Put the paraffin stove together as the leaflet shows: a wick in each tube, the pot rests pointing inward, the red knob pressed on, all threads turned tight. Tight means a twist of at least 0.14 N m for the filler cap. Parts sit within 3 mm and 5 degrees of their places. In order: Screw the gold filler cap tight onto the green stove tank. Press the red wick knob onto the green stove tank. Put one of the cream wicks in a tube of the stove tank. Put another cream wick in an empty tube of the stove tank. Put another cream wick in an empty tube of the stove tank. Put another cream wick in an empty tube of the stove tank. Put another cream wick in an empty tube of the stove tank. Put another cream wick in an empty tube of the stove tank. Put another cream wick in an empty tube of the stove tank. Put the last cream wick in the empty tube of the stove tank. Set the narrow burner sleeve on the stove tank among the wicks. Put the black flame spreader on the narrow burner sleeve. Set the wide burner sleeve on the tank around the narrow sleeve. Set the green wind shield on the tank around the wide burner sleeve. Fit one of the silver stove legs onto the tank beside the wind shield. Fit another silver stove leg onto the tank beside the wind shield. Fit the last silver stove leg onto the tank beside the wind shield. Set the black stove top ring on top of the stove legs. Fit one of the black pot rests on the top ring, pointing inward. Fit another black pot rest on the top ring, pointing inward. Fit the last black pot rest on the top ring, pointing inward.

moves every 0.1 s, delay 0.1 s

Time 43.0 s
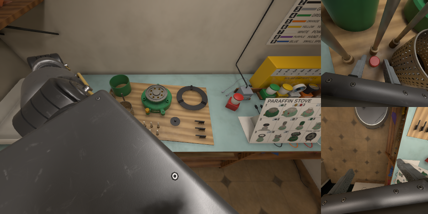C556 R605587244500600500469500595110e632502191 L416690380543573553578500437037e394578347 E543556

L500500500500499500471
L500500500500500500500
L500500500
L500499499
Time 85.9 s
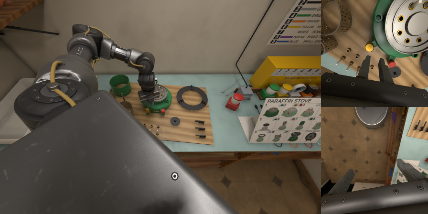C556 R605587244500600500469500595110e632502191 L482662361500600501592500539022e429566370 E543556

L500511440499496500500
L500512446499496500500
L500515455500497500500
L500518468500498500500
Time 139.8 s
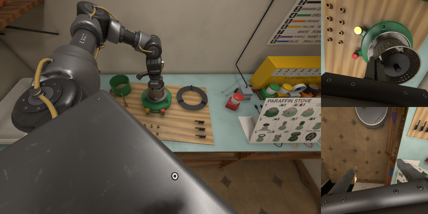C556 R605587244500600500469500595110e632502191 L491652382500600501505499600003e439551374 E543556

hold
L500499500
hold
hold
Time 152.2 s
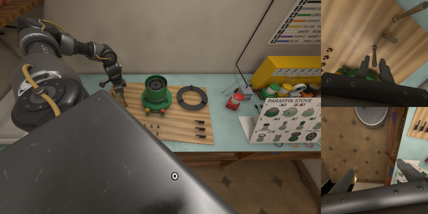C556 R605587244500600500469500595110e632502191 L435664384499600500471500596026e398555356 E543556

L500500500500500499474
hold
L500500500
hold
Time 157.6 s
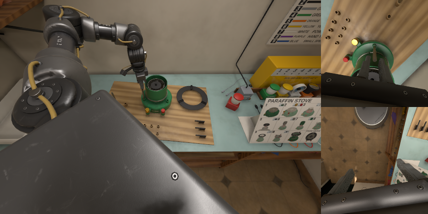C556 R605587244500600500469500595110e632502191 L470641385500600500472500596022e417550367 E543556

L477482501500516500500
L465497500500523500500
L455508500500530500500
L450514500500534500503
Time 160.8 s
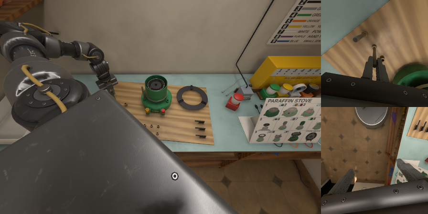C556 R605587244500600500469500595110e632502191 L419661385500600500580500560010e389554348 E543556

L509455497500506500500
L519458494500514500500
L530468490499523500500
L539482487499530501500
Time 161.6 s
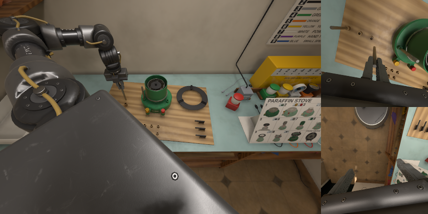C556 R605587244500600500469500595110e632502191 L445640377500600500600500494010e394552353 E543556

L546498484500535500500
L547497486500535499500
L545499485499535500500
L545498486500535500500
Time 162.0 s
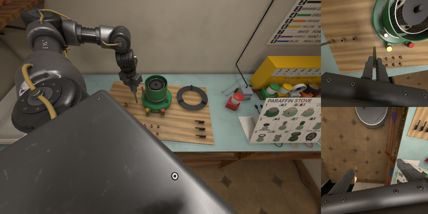C556 R605587244500600500469500595110e632502191 L463639372500600500587500451010e405551361 E543556

L545498488500535500500e543492521
L545498491500535499500e544489518
L543498495500534500500e546492515
L542499499500534500500e545495512
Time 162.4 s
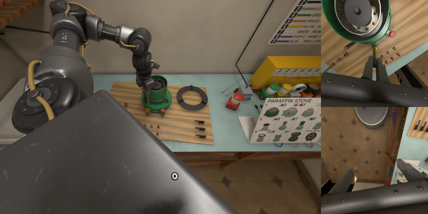C556 R605587244500600500469500595110e632501191 L484638367500600500545500411010e428547371 E543556

L541499504500534500500e541494510
L539499513500535499500
L536500520500535500500
L534499526500534500500
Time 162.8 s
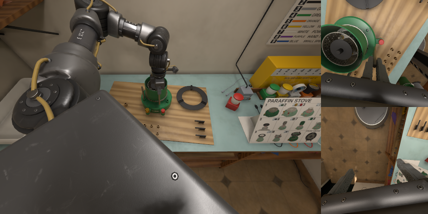C556 R605587244500600500469500595110e632502191 L498639371500600500502500400010e441546374 E543556

L530500527500530500500
L522503521500522499500
L513506513501514499500
L504505506
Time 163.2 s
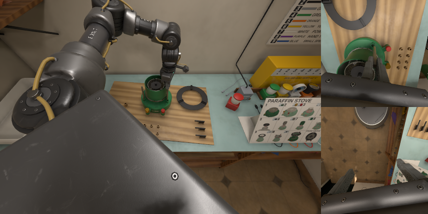C556 R605587244500600500469500595110e631502191 L510639381500600499464499407010e454546375 E543556

L500502501500502500500
hold
L500499500500500500500
hold
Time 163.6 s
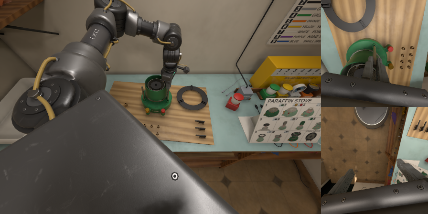C556 R605587244500600500469500595110e632502191 L511641382500600500461500408010e456546375 E543556

hold
L500501500
L499503500
L499505500
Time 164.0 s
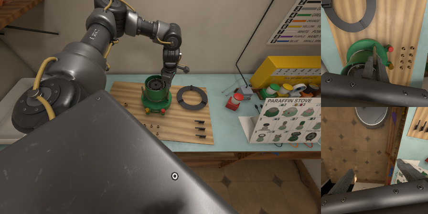C556 R605587244500600500469500595110e632502191 L511641382500600500461500408010e456547375 E543556

L499505501
L500505501
L500506500
L500506499
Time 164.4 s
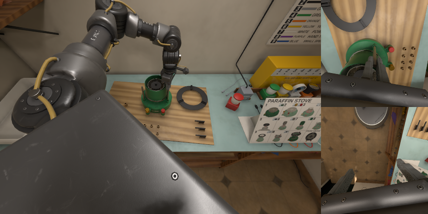C556 R605587244500600500469500595110e632502191 L510644382500600500461500408010e456548375 E543556

L500505500
L500505500
L500506500
L500506500
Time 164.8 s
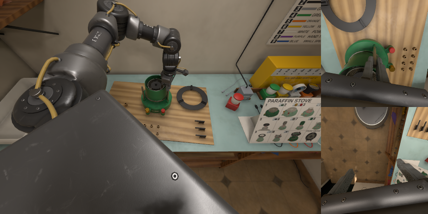C556 R605587244500600500469500595110e632502191 L510646382500600500461500408010e457550375 E543556

L500505500
L499505499
L499505499
L500505500
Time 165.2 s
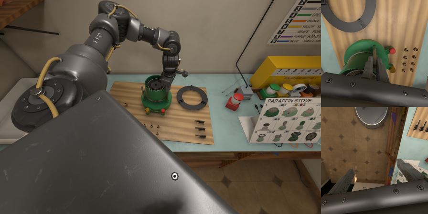C556 R605587244500600500469500595110e632502191 L510649382500600500461500408010e457551375 E543556

hold
hold
L500500500500500500511
hold
hold
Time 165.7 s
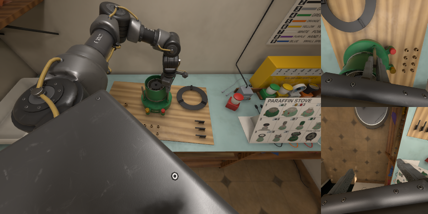C556 R605587244500600500469500595110e632502191 L510649382500600500461500408010e457551375 E543556

hold
hold
L500491500
L500480500
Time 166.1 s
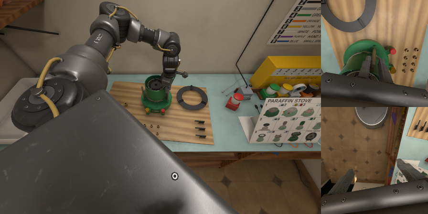C556 R605587244500600500469500595110e632502191 L510649382500600500461500408021e457551375 E543556

L497469500
L493464499500499500500e488477499
L483471500500497500500
L471482501500496500500
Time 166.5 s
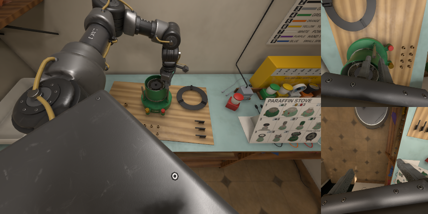C556 R605587244500600500469500595110e631502191 L509637382500600500461500408021e453544375 E543556

L458495503500494500500
L448504504500493500500
L441509503499492501500
L439510503499492501503
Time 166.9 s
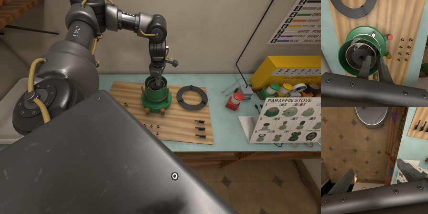C556 R605587244500600500469500595110e631502191 L493634383500600501469501405021e437543373 E543556

L440509503500492500500
L440509503500491500500
L440509503500491500500
L440509503500492500500
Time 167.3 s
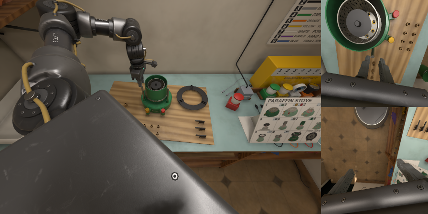C556 R605587244500600500469500595110e632502191 L467638384500600500481500402024e414547366 E543556

L440509503500492500500
L439509503500491501500
L440509503500491501500
L441509503500492501503
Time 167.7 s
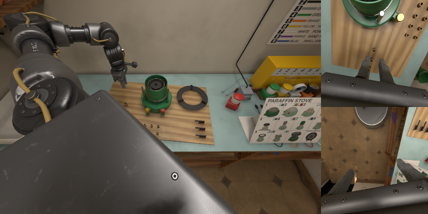C556 R605587244500600500469500595110e632502191 L441642385501600500494500400024e395551353 E543556

L441509503501492500500
L442510503501492500500
L449512503500493500500
L459514503500494501500
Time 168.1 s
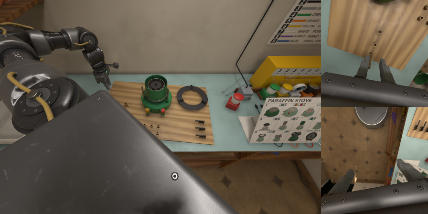C556 R605587244500600500469500595110e632502191 L413646387501600500507500400027e382554340 E543556

L474518502500496501500
L488521501
L496516500
hold
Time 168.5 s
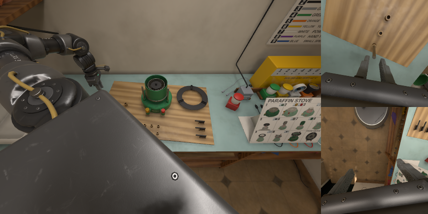C556 R605587244500600500469500595110e632501191 L403654387500600499512499401027e382554340 E543556

hold
hold
L499500500
hold
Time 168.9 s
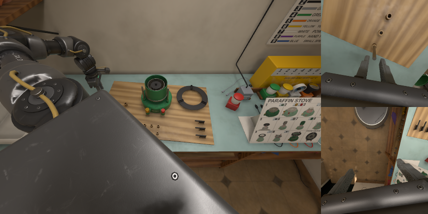C556 R605587244500600500469500595110e632502191 L403655387500600500512500401027e382554340 E543556

L500505500
L500510500
L499516499
L500520500
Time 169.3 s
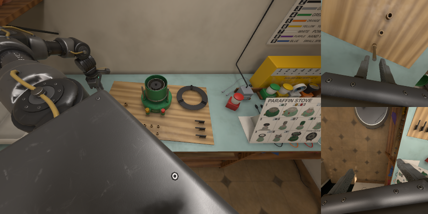C556 R605587244500600500469500595110e632501191 L403657387500600500512500401027e382554341 E543556

L500515500
L500508500501499500473
hold
L500500499500500500500
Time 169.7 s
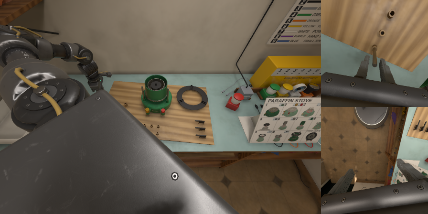C556 R605587244500600500469500595110e632501191 L403664387500600500512500401027e385554343 E543556

hold
hold
hold
L500499500
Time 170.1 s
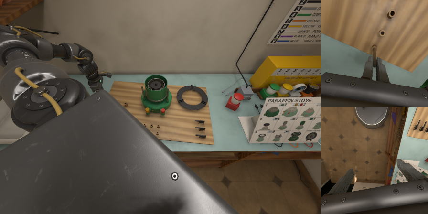C556 R605587244500600500469500595110e632502191 L403664387500600500512500401010e385554344 E543556

L500491500e497497498
L500479500e492494491
L502466501500499500500
L506457502500498500500
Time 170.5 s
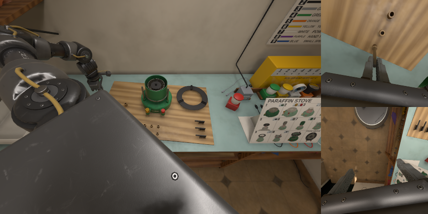C556 R605587244500600500469500595110e632502191 L403658387500600500512500401010e382553340 E543556

L514458508500494500500
L523466513499489500500
L537477521499483500500
L546488528500479500500
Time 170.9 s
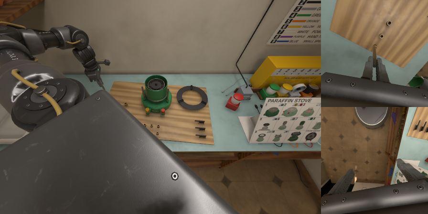C556 R605587244500600500469500595110e632502191 L410642392500600500524500403010e385552344 E543556

L552496530500476500500
L554498529500475500500
L555498527500475500500
Re500500500 L555497524501475500500e546497531
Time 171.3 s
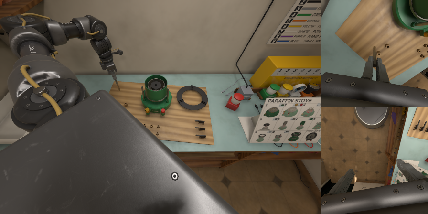C556 R605587244500600500469500595110e632502191 L432640404500600500556500417010e402552358 E543556

L557498521501475500500
L557497519500475500500
L559499516500475500500e552495523
L560498513500475500500e554491518
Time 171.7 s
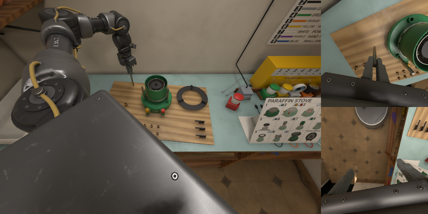C556 R605587244500600500469500595110e632502191 L453639412500600500580500440010e417552367 E543556

L560497511501475500500e553493515
L558498508501475500500e552497511
L554498506501478500500e550499507
L546498505500481500500
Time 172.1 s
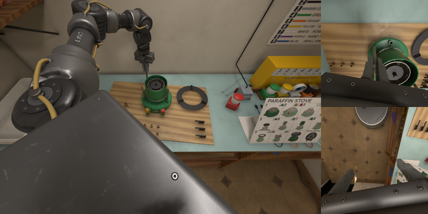C556 R605587244500600500469500595110e631502191 L481639417500600500597500477010e446549375 E543556

L532502504500487500500
L519506502500492499500
L508505501500496499500
hold
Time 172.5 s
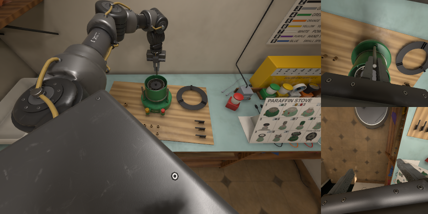C556 R605587244500600500469500595110e631502191 L493640419500600500600500493010e455551375 E543556

L500500500
hold
hold
hold
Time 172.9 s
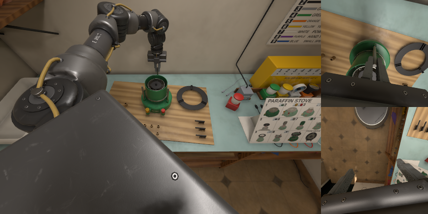C556 R605587244500600500469500595110e632502191 L494640419500600500600500495010e456551375 E543556

L500500500
L499502499499500500500
L499505498
L500506498498500500500
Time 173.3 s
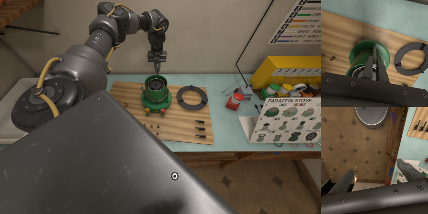C556 R605587244500600500469500595110e632502191 L493641419500600499600500495010e456551375 E543556

L500505499
L500505499
L500506500
L500506500
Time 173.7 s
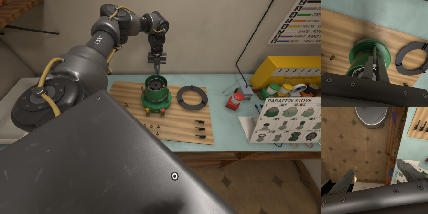C556 R605587244500600500469500595110e631502191 L493643418500600497600500495010e458553375 E543556

L499499500
hold
L500500501
hold
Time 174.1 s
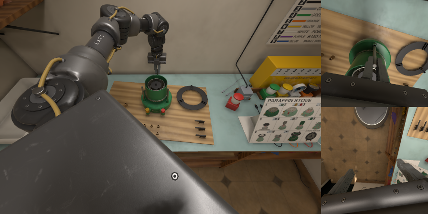C556 R605587244500600500469500595110e632502191 L493643418500600498600499495010e458553375 E543556

hold
hold
L500493500
L500488501
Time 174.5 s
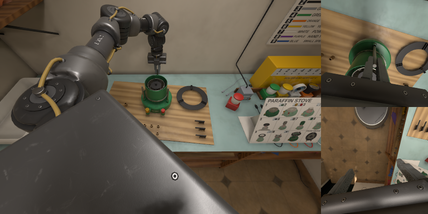C556 R605587244500600500469500595110e632502191 L493643418500600498600500495010e458553375 E543556

L500491501
hold
hold
hold
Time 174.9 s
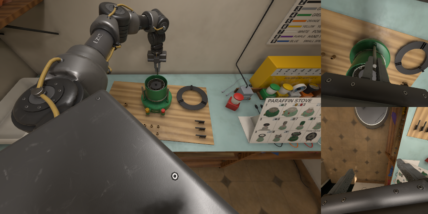C556 R605587244500600500469500595110e632502191 L493640419500600498600499495010e457551375 E543556

L500502500
L500504500501500500500
L500505500502500500500
L500505499502500500500
L500506499
